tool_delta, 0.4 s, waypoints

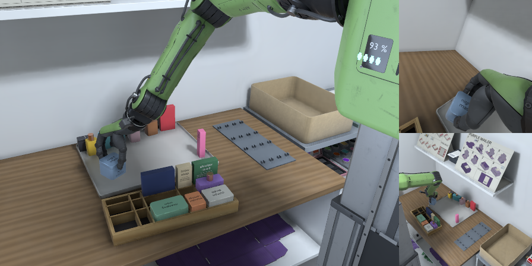R -235 559 856, -12 99 -11, -82 -4 56, 50, tips 17 12 124, 21 77 125, 4 77 125, -10 40 66. Base. Camera 662, 1 48 88, 100 -2 0

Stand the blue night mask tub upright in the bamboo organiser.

R602373474487497549485t500507500i500496499m500496499r500500500 B500500500
